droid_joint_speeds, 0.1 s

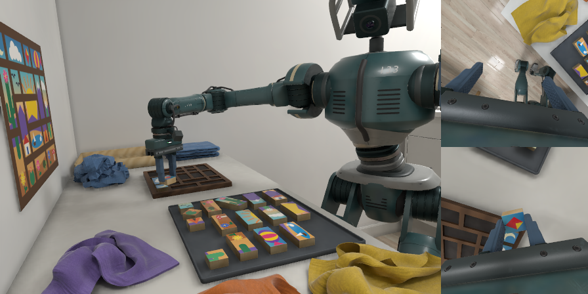R joints 76 74 -77 88 -94 90 -81, 447 -471 78, 0 0 -100, 100 7 0, 36. L joints 135 58 -110 106 -62 102 -133, 393 282 295, 0 0 -100, 0 -100 0, 110. Torso joints 332. Base. Camera 1042 314 338, -72 -67 -18, -67 74 -6

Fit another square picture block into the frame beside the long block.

[-0.12, 0.40, 0.05, -0.23, 0.09, -0.09, 0.04, 0.72, 0.00, 0.00, 0.00, -0.01, 0.00, 0.00, -0.01, 0.00, 0.000, 0.000, 0.000, 0.00]
